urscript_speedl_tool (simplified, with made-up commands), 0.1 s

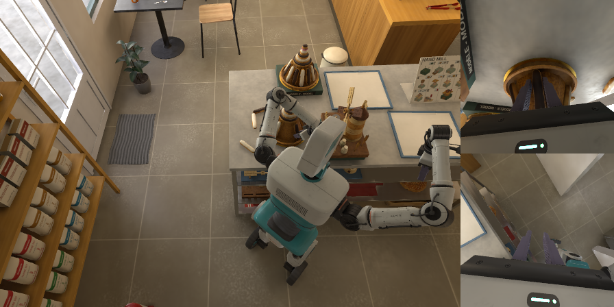R 787 1175 606, 20 97 -17, -64 0 -77, 32. L 354 1506 1074, -28 84 47, -82 5 -57, 31. Base. Camera 1565, -4 85 53, 100 4 0

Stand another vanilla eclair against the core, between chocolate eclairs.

right: speedl(in_tool([0.000, 0.000, 0.000, 0.00, 0.00, 0.00]), a=5)
right: rq_move(192)
left: speedl(in_tool([0.000, -0.005, -0.041, 0.00, 0.00, 0.00]), a=5)
left: rq_move(177)
set_base([0.000, 0.000, 0.00])
